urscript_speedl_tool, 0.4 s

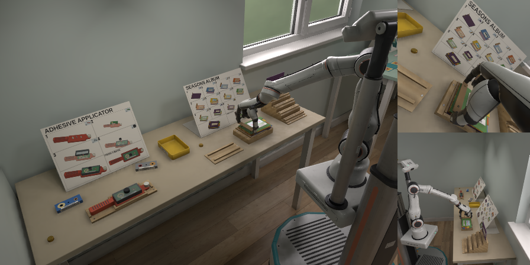R 224 850 1363, 1 100 4, -58 -3 81, 69, tips 21 5 176, 21 127 178, 9 64 89, -15 61 80, -31 59 72. Base. Camera 924, -2 54 84, 100 4 0

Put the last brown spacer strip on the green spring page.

speedl(in_tool([0.002, 0.000, 0.011, 0.00, 0.00, 0.00]), a=5)
rq_move(153)
set_thumb([0.000, 0.000, 0.000])
set_index([0.000, 0.000, 0.000])
set_middle([0.000, 0.000, 0.000])
set_ring([0.000, 0.000, 0.000])
set_little([0.000, 0.000, 0.000])
set_base([0.000, 0.000, 0.000])
